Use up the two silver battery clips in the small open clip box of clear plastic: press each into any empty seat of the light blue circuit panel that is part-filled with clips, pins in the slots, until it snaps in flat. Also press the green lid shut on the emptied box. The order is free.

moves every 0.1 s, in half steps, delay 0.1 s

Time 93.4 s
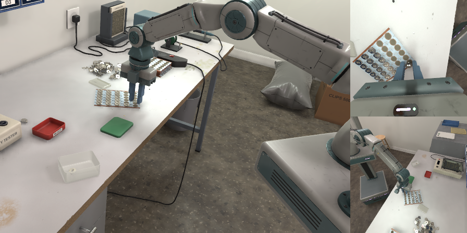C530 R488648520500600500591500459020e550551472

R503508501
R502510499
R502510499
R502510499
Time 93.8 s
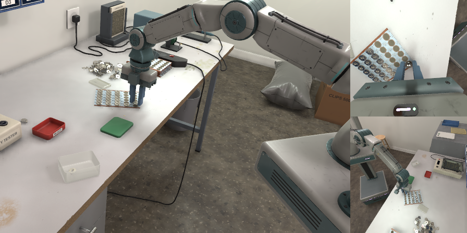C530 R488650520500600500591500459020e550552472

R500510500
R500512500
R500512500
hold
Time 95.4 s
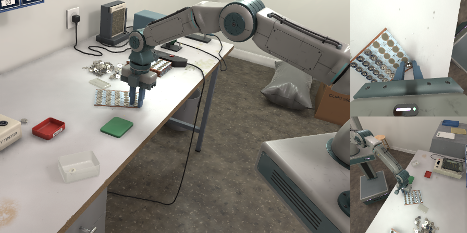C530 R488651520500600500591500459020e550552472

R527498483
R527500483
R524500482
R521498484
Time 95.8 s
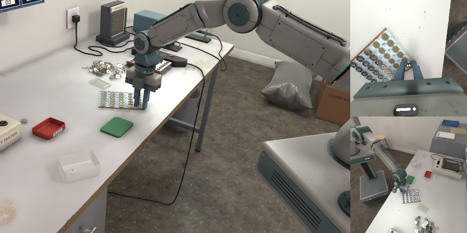C530 R493651516500600500591500459020e552544470

R513498491
hold
hold
hold
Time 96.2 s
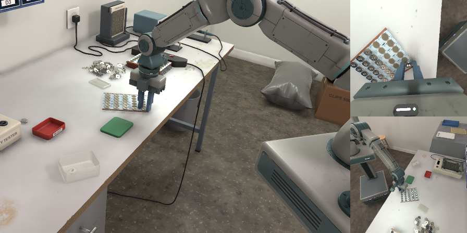C530 R496651515500600500591500459020e552542470

R500500500500500500510
R500500500500500500505
hold
hold
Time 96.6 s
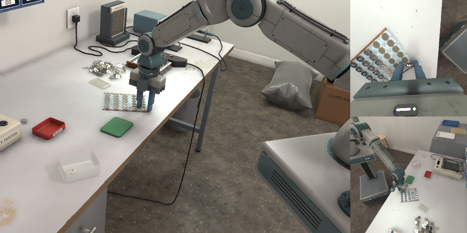C530 R496651515500600500591500459025e552542470

R500494500
R500474500500498500500
R498450497500492500500
R493424481500474500500
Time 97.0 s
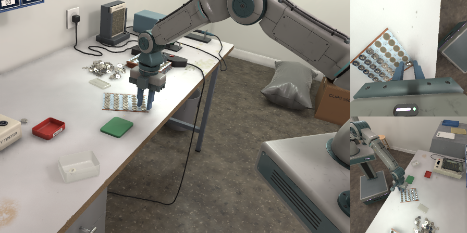C530 R495646515500600500592500461025e553539469

R485414462500454500500
R471426436500442500500
R463454412500440500500
R456480398500440500500
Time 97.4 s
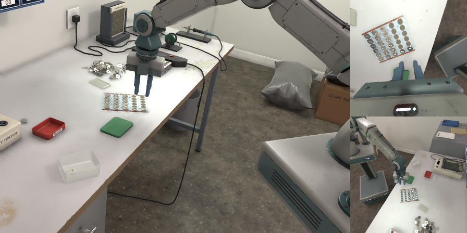C530 R489632500500600500600500502025e555528463

R453492394500440500500
R455498396500440500500
R453502394500440500500
R455500393500440500500
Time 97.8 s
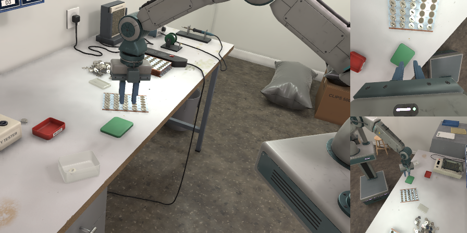C530 R481631481500600500592500539025e551527454

R455500393500440500500
R453500394500440500500
R453500394500440500500
R453500394500440500500
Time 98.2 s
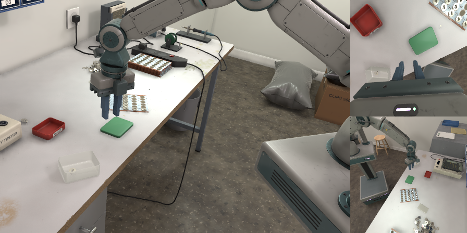C530 R471631459500600500567500574025e547529446

R455500396500440500500
R455502396500440500500
R456506398500440500500
R461520406500444500500
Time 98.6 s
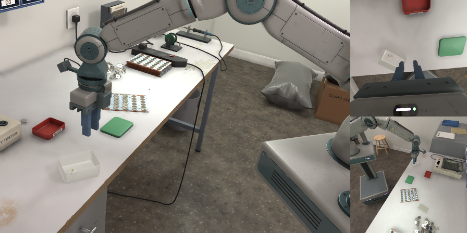C530 R461632435501600500525500597025e542536437

R466532422500452500500
R478540450500468500500
R489536476499484503500
R497522492
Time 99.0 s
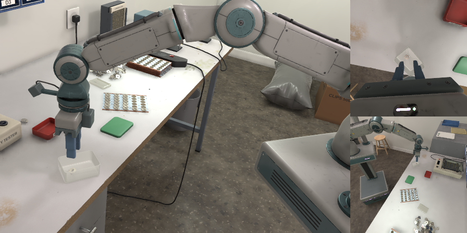C530 R457639426500600500505500600025e538546431

hold
R500500500500500500500
hold
hold
R501518497500498500500
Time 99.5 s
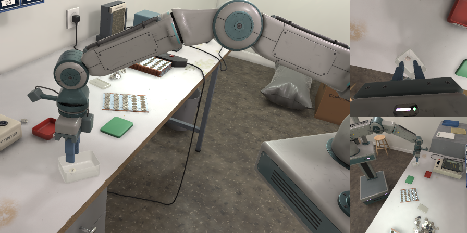C530 R457640426500600500504500600025e538546431

R502534496500496500500
R502544496500496500500
R502538499500496500500
R502530499
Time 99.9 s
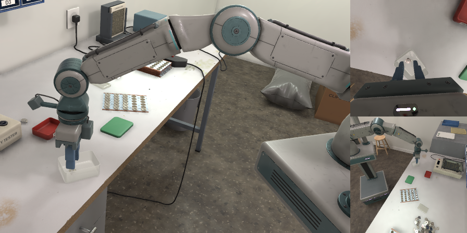C530 R457647425500600500502500600025e536551431

R500522500
hold
hold
R498498501
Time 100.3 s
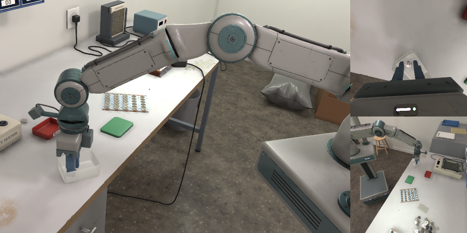C530 R457651425500600500501500600025e536553431

hold
R500500500
R500500500500500500488
hold
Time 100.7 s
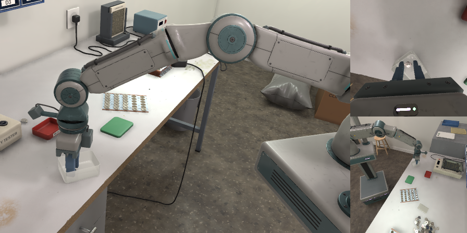C530 R457651425500600500501500600020e536553431

hold
hold
R502496499500500500492
R502476499
R500454500
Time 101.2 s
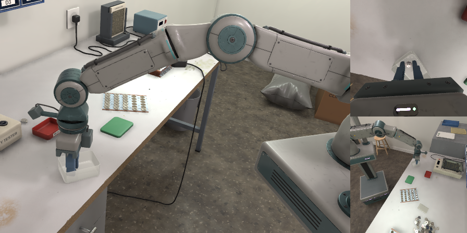C530 R457650425500600500501500600020e536552431

R500434504500504500500
R505428511500512500500
R513432539500526500500
R523444569500540500500
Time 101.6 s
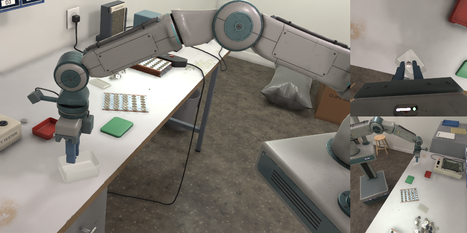C530 R457637426500600500507500600020e539542432

R530468595499548498500
R534488604499550498500
R535500606500550500500
R533500607500550500500
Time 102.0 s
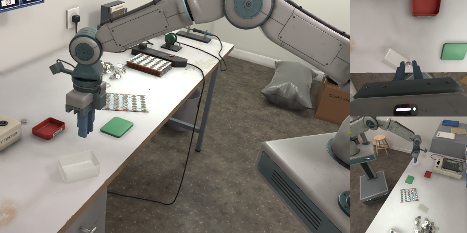C530 R463631446500600500540500592020e543535442

R535500606500550500500
R534500609500550500500
R536500608500550500500
R535500606500548500500
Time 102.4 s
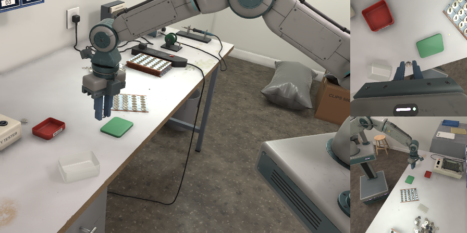C530 R470631468500600500570500572020e547532451

R533500607500548500500
R533500607500550500500
R534500609500550500500
R535500606500548500500
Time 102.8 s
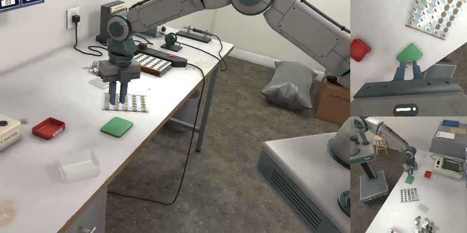C530 R477631490500600500590500543020e550534460

R535498606500548500500
R535500606500550500500
R535500606500550500500
R533502607502550499500
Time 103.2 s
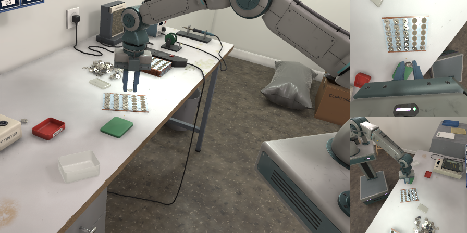C530 R484631512500600500600500509020e553539470

R533516603500550500500
R531534596500548500500
R524556575501544502500
R515568550501538502500
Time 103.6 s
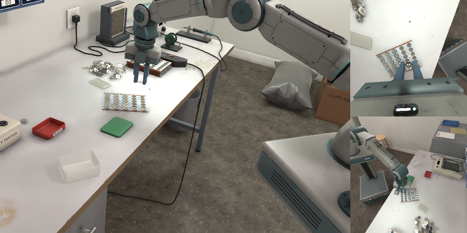C530 R491636532500600499597500474020e555553479

R506562525501526502500
R504546509500514500500
R501522502
R500508500
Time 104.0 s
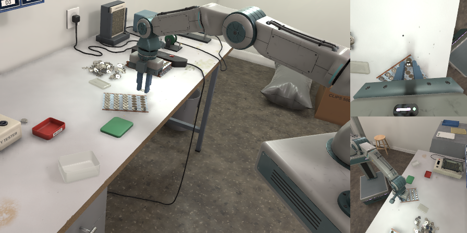C530 R492647537500600500591500459020e555562481

hold
hold
R502508499
R502516499
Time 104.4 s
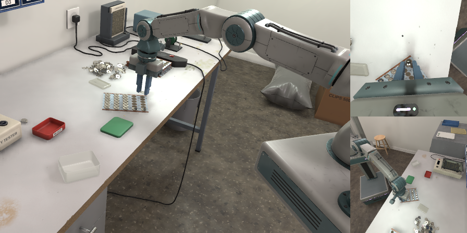C530 R492648537500600500591500459020e555563481

R502516499
R500512500
R500510500
R500512500
